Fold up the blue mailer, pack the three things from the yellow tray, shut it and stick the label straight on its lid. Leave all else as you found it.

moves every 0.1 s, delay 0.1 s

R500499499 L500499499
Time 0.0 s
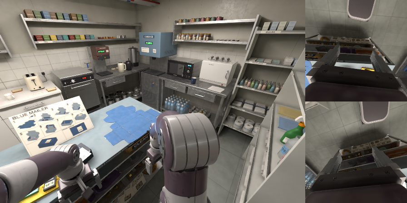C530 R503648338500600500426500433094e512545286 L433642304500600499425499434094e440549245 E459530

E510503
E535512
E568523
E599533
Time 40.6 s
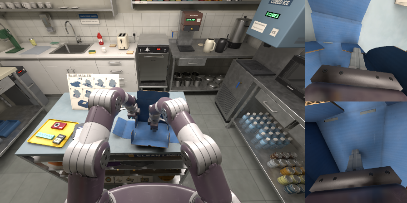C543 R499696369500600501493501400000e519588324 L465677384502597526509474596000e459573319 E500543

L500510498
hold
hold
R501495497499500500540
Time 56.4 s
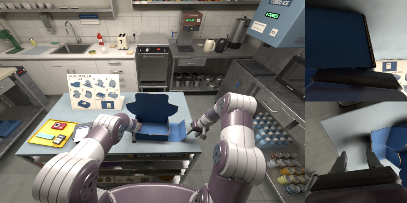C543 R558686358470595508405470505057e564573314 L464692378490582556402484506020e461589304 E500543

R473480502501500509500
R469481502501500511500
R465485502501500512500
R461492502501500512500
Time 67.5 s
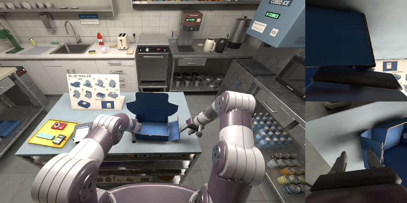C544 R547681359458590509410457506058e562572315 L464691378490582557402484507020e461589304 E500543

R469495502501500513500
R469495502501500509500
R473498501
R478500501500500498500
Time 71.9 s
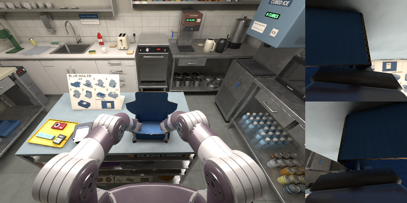C544 R524690376514582556401513504021e530586306 L465691378490582557401484505019e462588304 E500543

hold
hold
R507503501
R507507501
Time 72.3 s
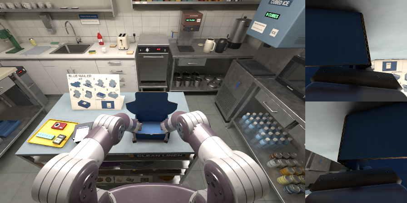C543 R524690376512582556401512504019e530586305 L465691378490582557401484505019e462589304 E500543

R508511500501502497496
R509515500500502497509
R510518500500502496500
R510519500
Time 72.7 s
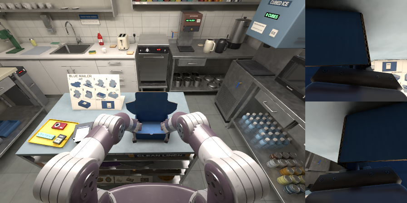C543 R524691377512582556401512504021e531588307 L465691378490582556401484505019e462589305 E500543

R509518500500501497509
hold
hold
hold
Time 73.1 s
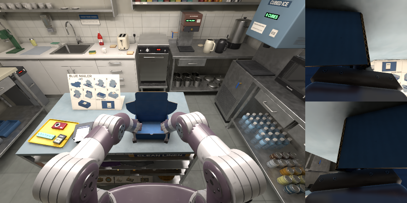C543 R525692377512582556401512504022e531588307 L465691378490582557401485505019e462589305 E500543

hold
hold
hold
hold
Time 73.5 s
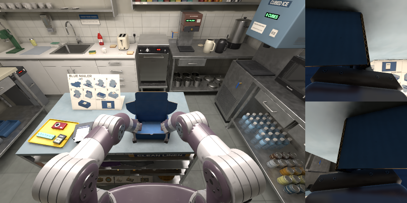C543 R525692377512582555401512504022e531588308 L465691378490582557401485505019e462589305 E500543

hold
hold
hold
hold
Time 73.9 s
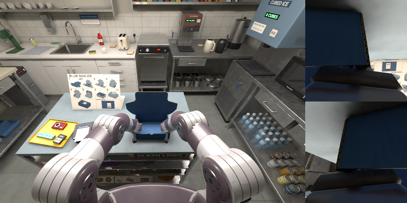C543 R525692377512583555401512504022e531588308 L465691378490582557401485505019e462589305 E500543

hold
hold
hold
hold
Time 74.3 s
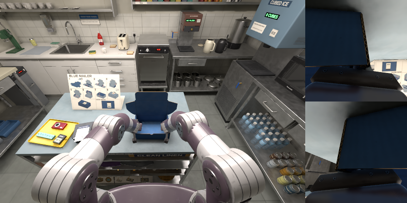C543 R525693376512583555401512504022e531588308 L465691378491582557401485506018e462589304 E500543

hold
hold
hold
hold
hold
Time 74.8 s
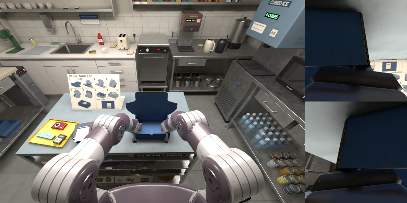C543 R525693376512583554401512504022e531587308 L465691378491582557401485506018e462589304 E500543

hold
hold
hold
hold
hold
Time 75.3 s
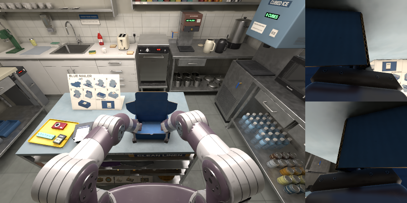C543 R525692376512583554401512504022e531587308 L465691378491582557401485506018e462589304 E500543

hold
hold
hold
hold
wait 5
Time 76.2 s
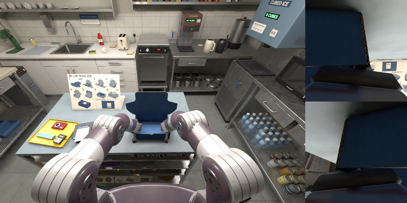C543 R525692377512583554401512504022e531587308 L465691378491582557401485506018e462589304 E500543

hold
hold
hold
hold
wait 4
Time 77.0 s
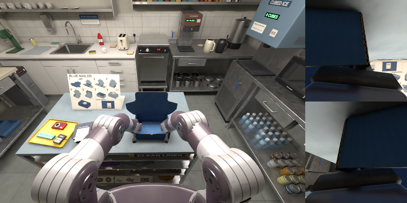C543 R525692377512583554401512504022e531587308 L465691378491581557401485506018e462589304 E500543

hold
hold
hold
hold
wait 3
